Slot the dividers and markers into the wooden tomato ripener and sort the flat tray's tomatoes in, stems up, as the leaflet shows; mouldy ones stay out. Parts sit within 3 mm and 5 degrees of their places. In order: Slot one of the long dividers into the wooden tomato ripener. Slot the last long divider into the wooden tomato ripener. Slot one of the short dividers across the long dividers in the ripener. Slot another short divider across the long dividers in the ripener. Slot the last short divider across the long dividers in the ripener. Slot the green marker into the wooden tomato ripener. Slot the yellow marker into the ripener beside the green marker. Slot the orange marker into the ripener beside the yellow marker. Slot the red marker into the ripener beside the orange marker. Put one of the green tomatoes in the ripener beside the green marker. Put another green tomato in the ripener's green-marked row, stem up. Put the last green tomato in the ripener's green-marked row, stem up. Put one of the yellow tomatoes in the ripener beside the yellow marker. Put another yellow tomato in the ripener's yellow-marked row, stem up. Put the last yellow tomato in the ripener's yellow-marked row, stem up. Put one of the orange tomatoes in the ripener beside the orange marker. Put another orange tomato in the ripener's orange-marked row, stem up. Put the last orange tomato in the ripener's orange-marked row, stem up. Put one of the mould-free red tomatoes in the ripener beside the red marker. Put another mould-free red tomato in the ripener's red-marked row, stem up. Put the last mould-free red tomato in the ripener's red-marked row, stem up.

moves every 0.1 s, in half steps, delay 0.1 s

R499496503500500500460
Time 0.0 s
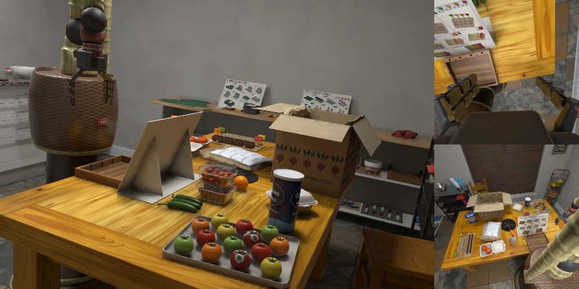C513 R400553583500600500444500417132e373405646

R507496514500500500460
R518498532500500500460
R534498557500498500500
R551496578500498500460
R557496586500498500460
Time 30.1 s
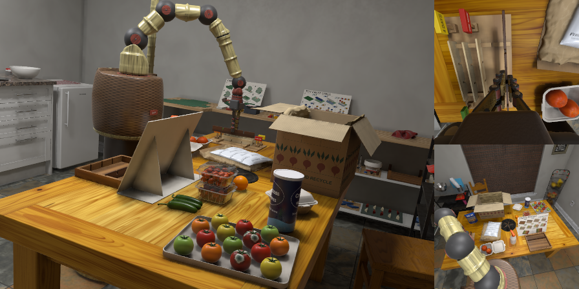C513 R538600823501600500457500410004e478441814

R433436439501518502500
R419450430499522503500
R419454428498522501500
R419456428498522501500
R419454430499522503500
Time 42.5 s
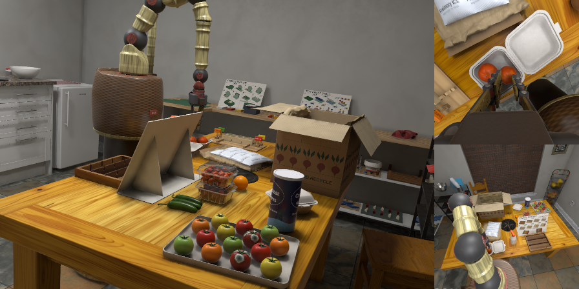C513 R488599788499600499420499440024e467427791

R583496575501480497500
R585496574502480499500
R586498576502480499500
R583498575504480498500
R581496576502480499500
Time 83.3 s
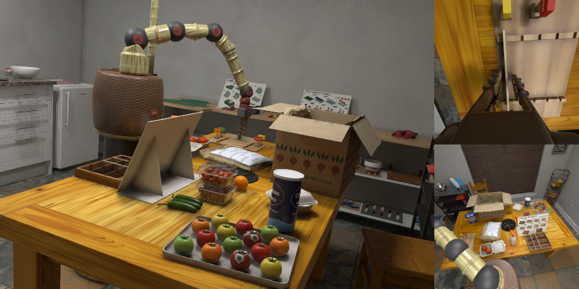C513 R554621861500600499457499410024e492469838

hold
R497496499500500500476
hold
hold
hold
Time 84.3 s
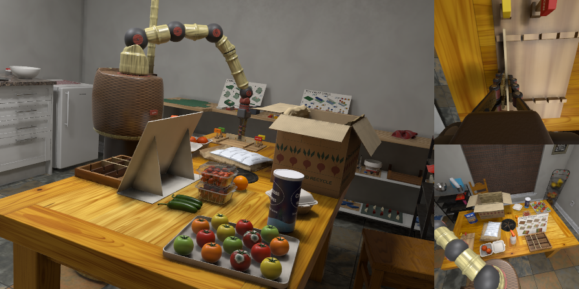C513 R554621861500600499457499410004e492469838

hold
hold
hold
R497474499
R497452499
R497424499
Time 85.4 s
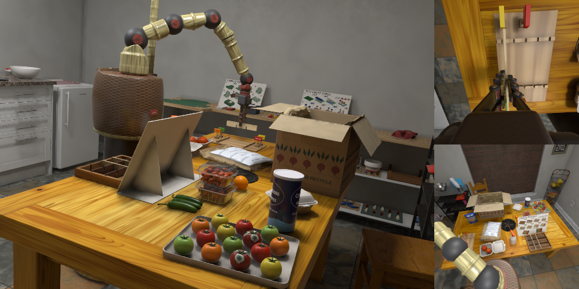C513 R551596856501600500457500410004e485444833

R441464406
R440468404
R439470405
R439472405
R439472405
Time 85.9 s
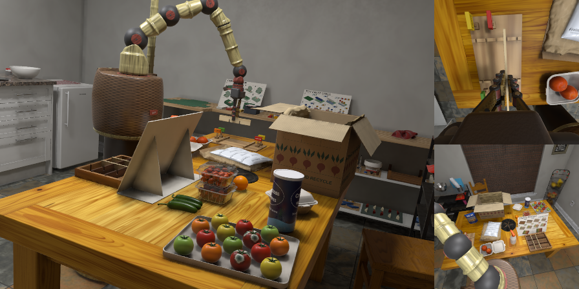C513 R536588832500600500457500410004e479429818

R441472406
R440472404
R439472405
R439472405500498500500
R439472407
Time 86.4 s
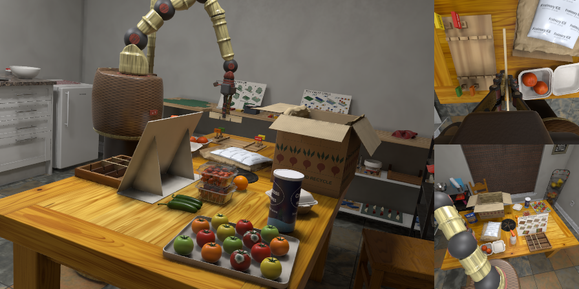C513 R521581806500600500457500410004e471418802

R441472406
R440472404
R440472404
R440472404
R440472404
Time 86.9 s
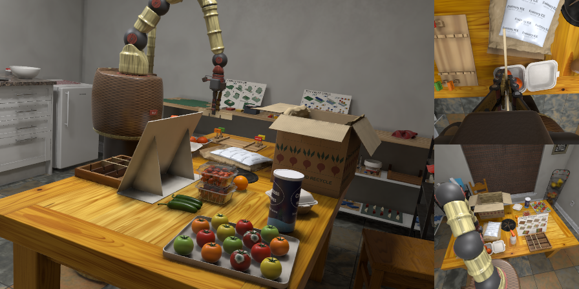C513 R505575781501600501458501409004e460409787

R441472406
R441472406
R440472404
R440472404
R440474404
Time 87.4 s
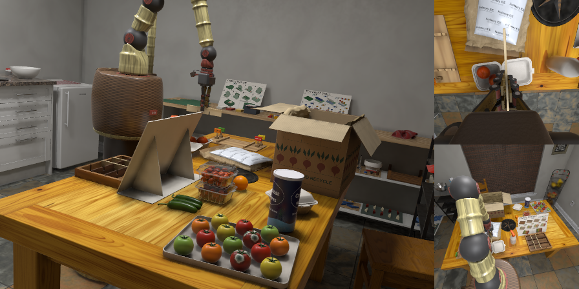C513 R490568756501600501458501409004e447403773

R440474404
R440474404
R441474402
R441476402
R441480402
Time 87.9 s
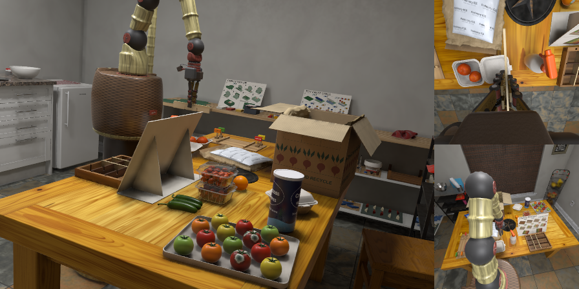C513 R474562731501600500458501409004e434400761

R439482403
R439484403
R441486402
R440492400
R440498400
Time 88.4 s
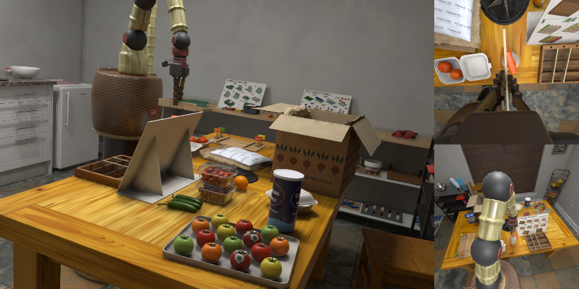C513 R458558706501600500458501409004e424401749

R441508402
R442516404
R443526405
R444532407498500501500
R443536410
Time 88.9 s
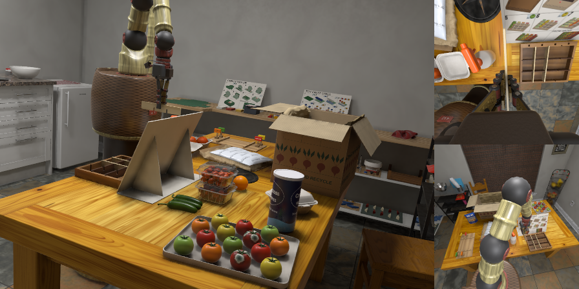C513 R443563680501600501458501409004e417409733

R446538411
R446544413
R446546413
R447550414
R447550414
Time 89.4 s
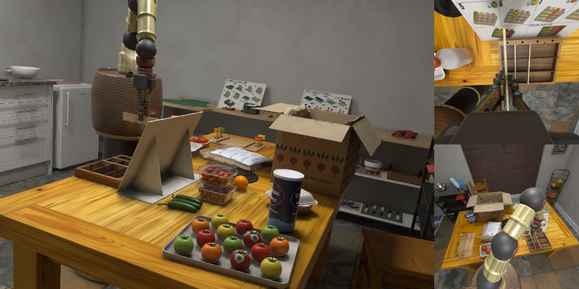C513 R428575656501600501458501409004e410424716

R447552414
R449550414
R449554418
R451558422
R460564435
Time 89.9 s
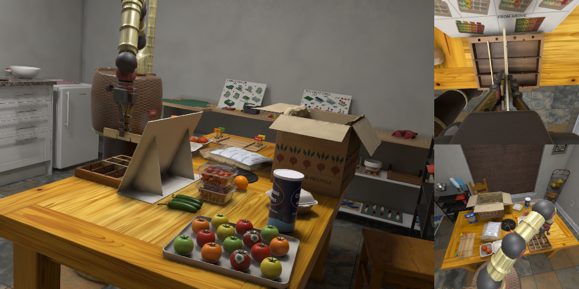C513 R414589634500600501458501409004e402444702

R471568450
R481570469
R489566481
R497550493
R499532498
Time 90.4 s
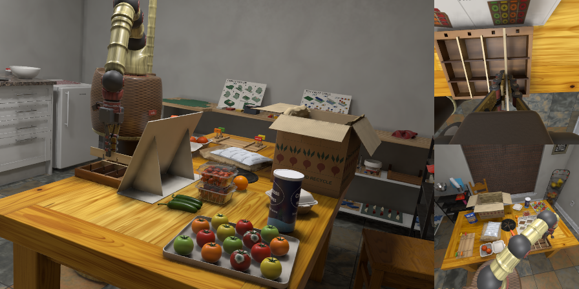C513 R408608623500600501458501409004e400462694

R501514502
Re504514485
hold
R499496503
hold
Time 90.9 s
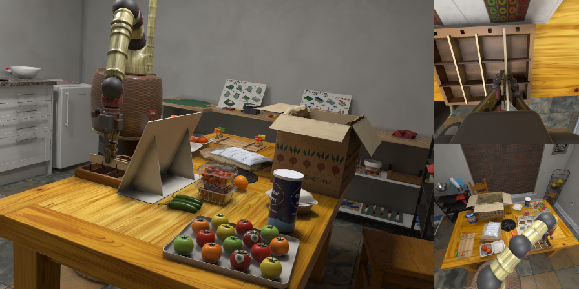C513 R408611623500600500458500409004e400463694

hold
R502496504
R503496505
hold
hold
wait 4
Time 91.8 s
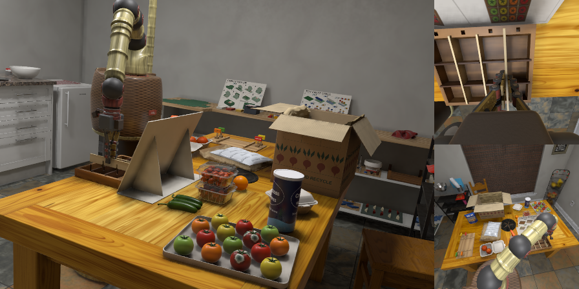C513 R408611623500600500458500409004e400463694

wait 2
R499504503
R501510502500498500500
R502512504
R500508504
R500506504
R499506503
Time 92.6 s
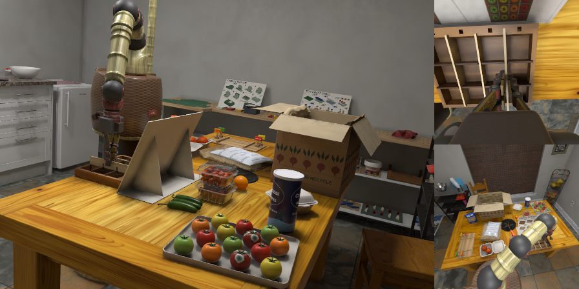C513 R408614623500600500459500409004e400466693

R499508503
R499508503
R499504503
hold
R499496503
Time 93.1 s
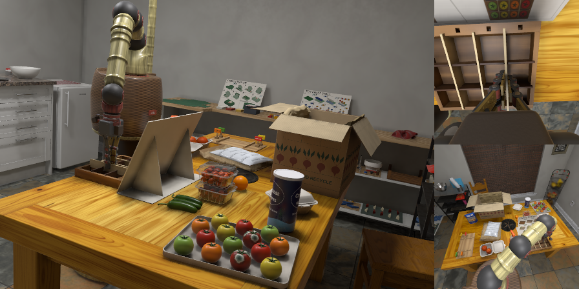C513 R408617623500600500459500409004e400468693

hold
R499498503
R499504503
R499512503
R499516503
R501516502
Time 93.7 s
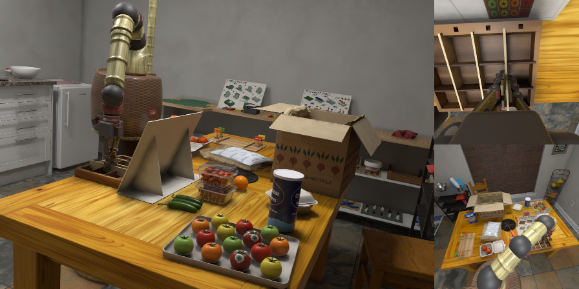C513 R408619623500600500459500409004e400471692

R501510502
R499506503500500500518
R499502503
hold
hold
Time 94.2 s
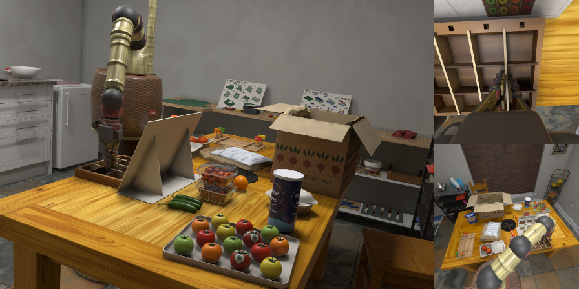C513 R408621623500600500458500409004e401473692

hold
hold
hold
hold
hold
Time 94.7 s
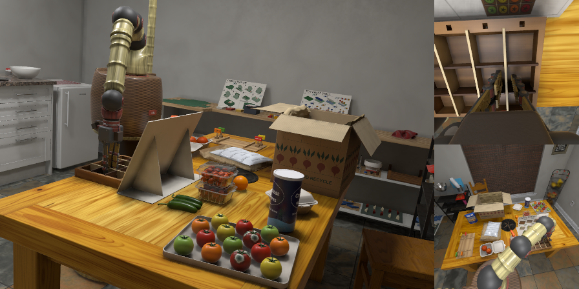C513 R408622623500600500458500409024e401473692

hold
hold
R499476503
R499452503
R499422503
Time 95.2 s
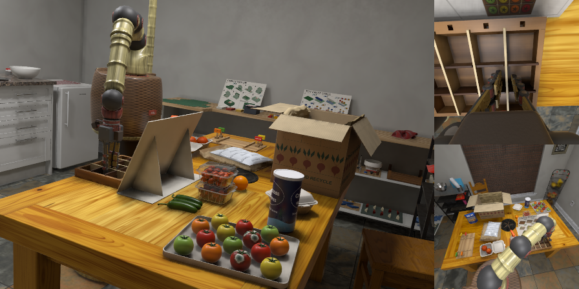C513 R408619623500600500459500409024e400469693

R502406513
R507404532
R509420551
R507454541
R503482516
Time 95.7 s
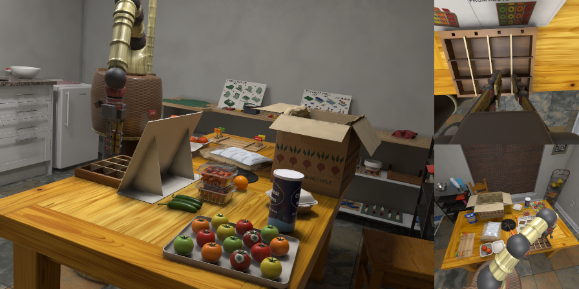C513 R410598630500600499459499409024e401449700

hold
hold
hold
hold
Re497528521
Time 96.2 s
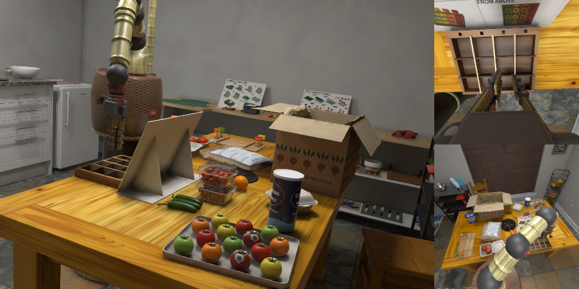C513 R410598631500600500459500409024e401449700

Re497530521
R501496511500500500506
R508492549
R518490591
R525490617
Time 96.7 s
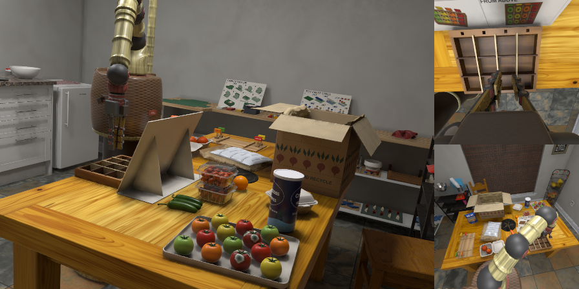C513 R411598637500600500458500409024e403444703

R526492618
R525496617
R526498614
R528498613
R530496612
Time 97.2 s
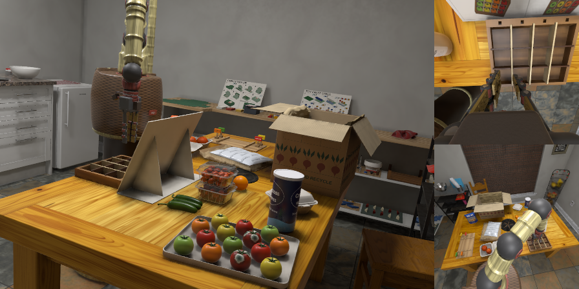C513 R419597667500600499458499409030e409432713

R533496613
R535496614
R539498612
R540498610
R543496608
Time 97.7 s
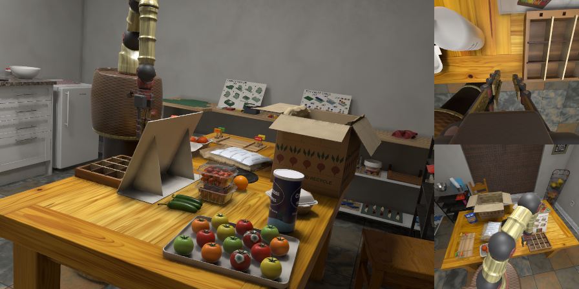C513 R429597697500600499458499409030e420426723

R545496607
R547496606
R549498605
R551498604500500500500
R554496603
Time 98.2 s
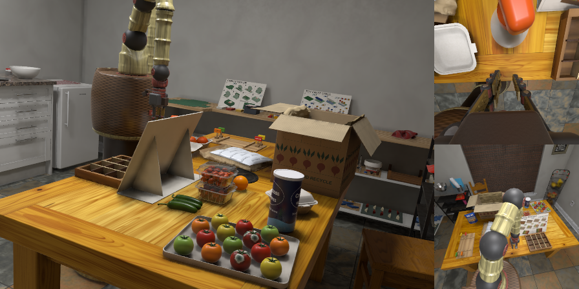C513 R442597725500600500458500409030e437424736

R556496602
R558496601
R557494599
R557494599
R557494599
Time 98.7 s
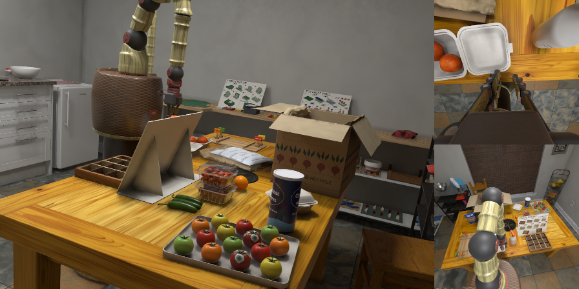C513 R456597752499600499458499409030e452424759

R559494598
R561494597
R561494597
R560494600
R560494600502500499500
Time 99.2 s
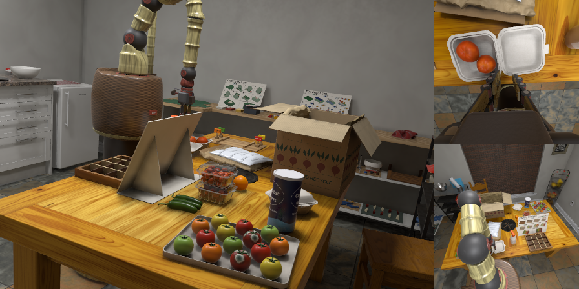C513 R471598779500600499458499409030e465424784

R560494600
R561494599
R560494602
R560494602
R560494602
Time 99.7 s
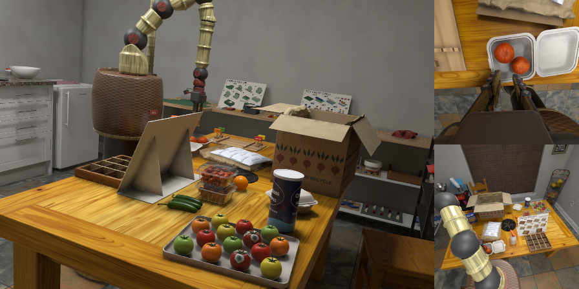C513 R486598806500600499458499409030e477424808

R560494602
R560492602500502500500
R562492601
R564494605
R557498604
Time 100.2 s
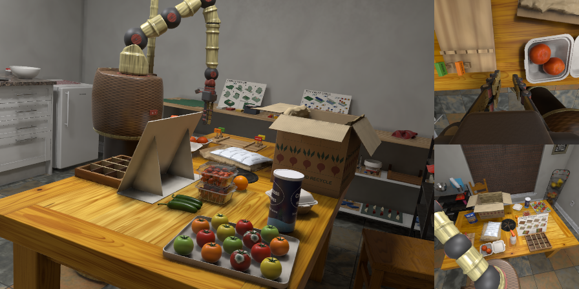C513 R501597833500600499458499409030e477427828

R555498600
R555496600
R553496601
R552498599
R545506589
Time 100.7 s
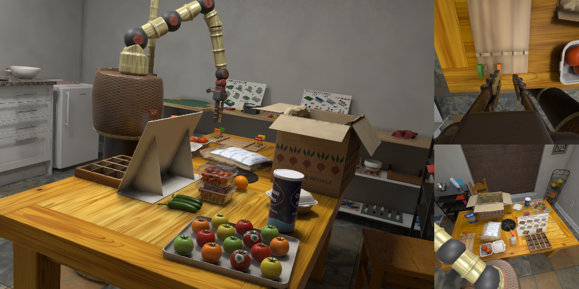C513 R516597860499600499458499409030e476434843

R537514571
R523518542
R510518520501500497500
R502512504
Re421582456
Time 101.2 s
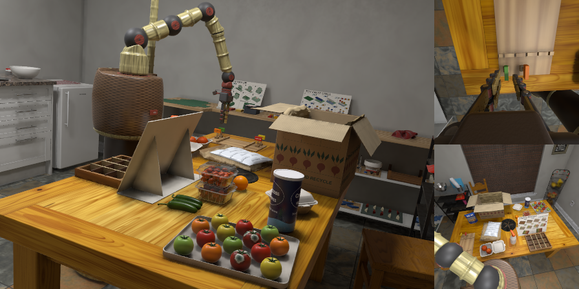C513 R524602874500600499458499409030e477441849

Re418578455
Re418578455
Re418578455
Re418578455
Re418578455
Re418578455
Re418578455
Re418576455
R495496498
Re417574453
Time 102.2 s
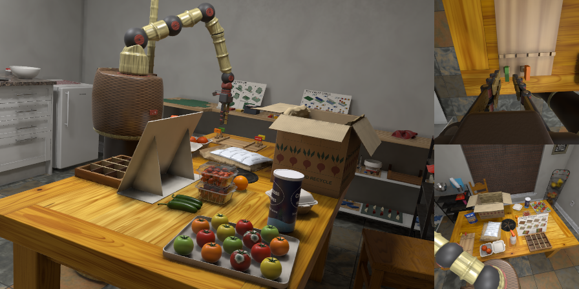C513 R524602873500600499458500409030e477441849

R496496497e417576453
Re417576453
Re417576453
Re417576453
Re417576453
Re417576453
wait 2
R497510499
R496524500501500502500
R496536500
R498538501
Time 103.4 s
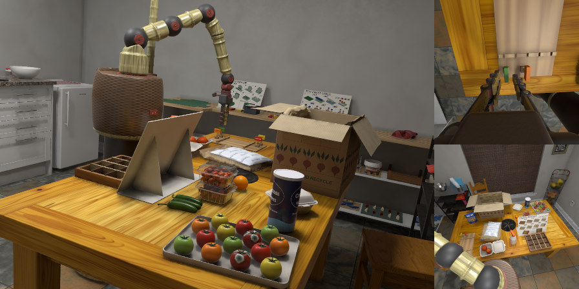C513 R523606873499600500458499409030e479445849

R497532499
R497520499
R497506499
hold
hold
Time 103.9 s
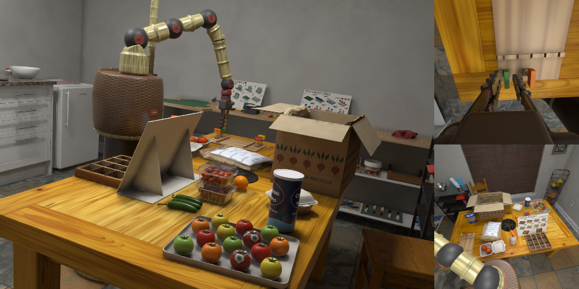C513 R524613873499600500458499409030e481450850

R497496499500500500470
hold
hold
hold
hold
hold
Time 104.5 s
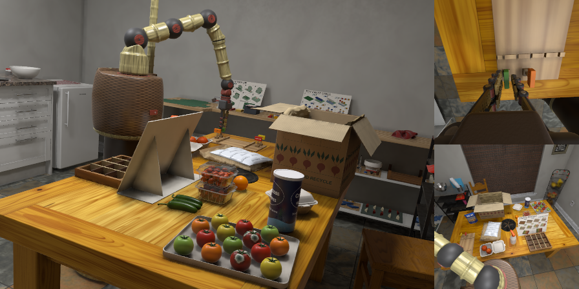C513 R524613873499600500458499409014e481450850

hold
hold
hold
hold
hold
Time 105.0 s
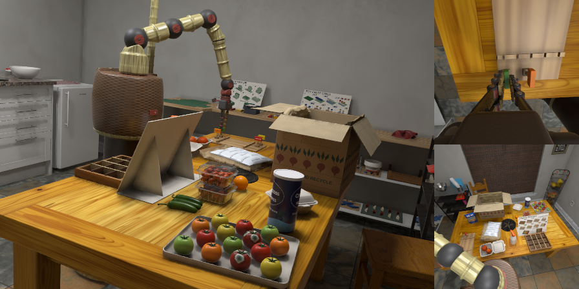C513 R524613873499600500458499409011e481450850

hold
R497476499
R497454499
R498426501
R496410497
R491404486500502500500
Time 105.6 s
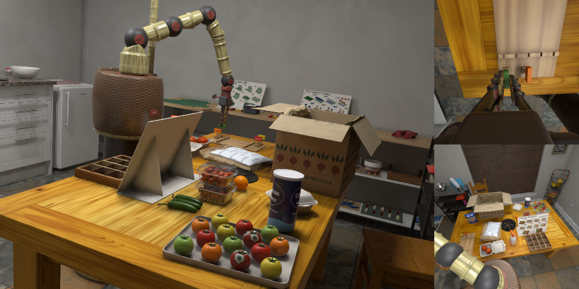C513 R524602873500600500458500409011e477439848

R480414468500504500500
R465442441500510500500
R452470419498516501500
R443490405498520501500
R442496404498520501500
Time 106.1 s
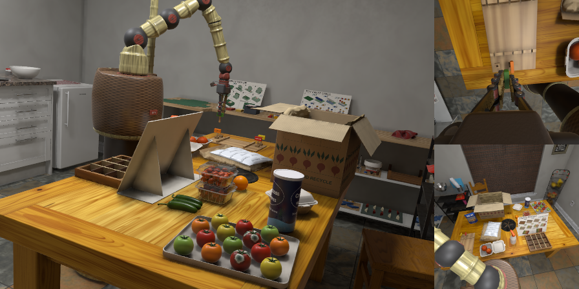C513 R516587859500600500450500414011e471423837

R439498403498520501500
R439496403498520501500
R439496403500520500500
R441496402500520500500
R441498402498520501500
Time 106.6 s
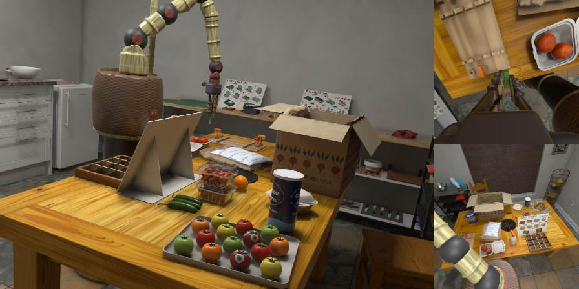C513 R500587833500600501435501424011e470417822

R442496404498520501500
R440496404498520501500
R440496404498520501500
R442496404498520501500
R442498404500520500500
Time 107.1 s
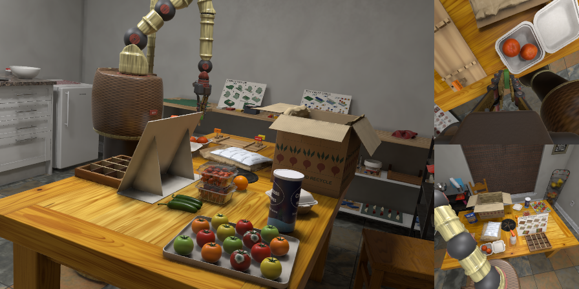C513 R485587807500600500422500438011e469414804

R444496403500520500500
R444496403500520500500
R444494403498520501500
R446494402498520501500
R444496403498520501500
